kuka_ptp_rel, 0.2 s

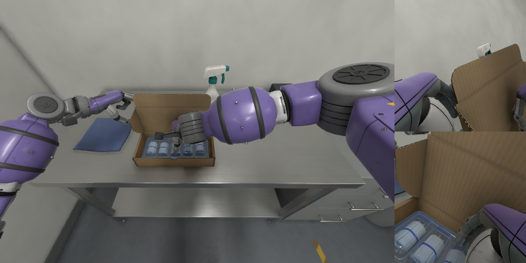R joints 115 16 -113 101 39 -54 104, 517 85 62, -1 23 -97, 99 16 2, 43, tips 15 17 125, 23 76 126, 6 75 125, -10 40 66. L joints 52 44 -10 94 91 -57 -25, 572 221 159, 20 -52 -83, -76 46 -47, 45, tips 16 -17 124, 24 -77 125, 6 -77 125, -10 -40 66. Torso joints 418. Base. Head 0 47. Camera 170 0 498, 68 0 -73, 0 -100 0

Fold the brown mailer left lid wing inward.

R: PTP_REL {A1 -0.05, A2 -0.04, A3 0.00, A4 -0.07, A5 -0.01, A6 0.03, A7 -0.01}
R: GRIP(45.9)
L: PTP_REL {A1 0.15, A2 -1.36, A3 0.02, A4 -1.04, A5 1.34, A6 -0.06, A7 1.70}
L: GRIP(41.7)
